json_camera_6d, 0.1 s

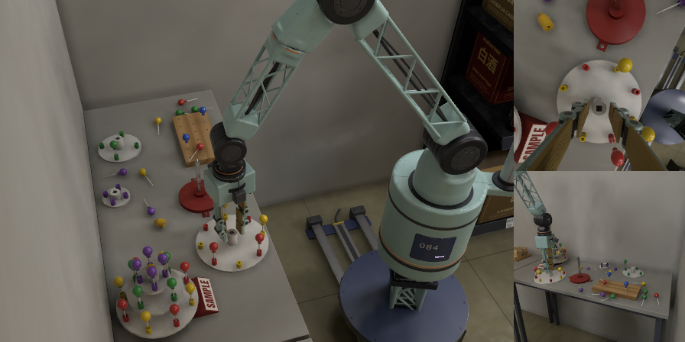R -74 173 1746, 0 72 69, 85 -36 38, 45. Base. Camera 1397, 0 -72 -69
{"arm": {"position": [-0.074, 0.173, 1.746], "rotation": [-0.529, -0.585, 0.615, 0.849, -0.365, 0.383], "gripper": 0.045}, "base": [0.000, 0.000, 0.000]}

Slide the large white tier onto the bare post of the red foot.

{"arm": {"position": [-0.074, 0.179, 1.752], "rotation": [-0.529, -0.586, 0.614, 0.849, -0.363, 0.385], "gripper": 0.045}, "base": [0.000, 0.000, 0.000]}
